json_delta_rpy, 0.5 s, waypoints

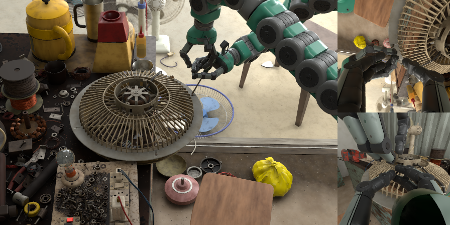R 774 -59 155, 50 87 1, 87 -50 5, 0, tips 0 -5 144, 12 10 146, -12 3 147. L 775 -53 203, 7 -2 -100, 87 50 5, 33, tips 0 25 145, 12 -24 146, -12 -25 147. Camera 435 1195 1163, 24 -70 -67, -94 -35 3

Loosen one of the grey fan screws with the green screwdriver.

{"right": {"position": {"x": 0.1, "y": 0.0, "z": 0.0}, "rotation": {"roll": 0.7, "pitch": 0.1, "yaw": -0.1}, "thumb": {"thumb_x": 0.0, "thumb_y": 1.0, "thumb_z": -0.2}, "index": {"index_x": 0.0, "index_y": 0.7, "index_z": -0.2}, "middle": {"middle_x": 0.0, "middle_y": -1.0, "middle_z": -1.4}}, "left": {"position": {"x": 0.9, "y": -1.1, "z": -0.5}, "rotation": {"roll": 2.6, "pitch": -0.1, "yaw": -36.3}, "thumb": {"thumb_x": 0.0, "thumb_y": -0.4, "thumb_z": -0.1}, "index": {"index_x": 0.0, "index_y": 0.5, "index_z": 0.0}, "middle": {"middle_x": 0.0, "middle_y": 0.1, "middle_z": 0.1}}}
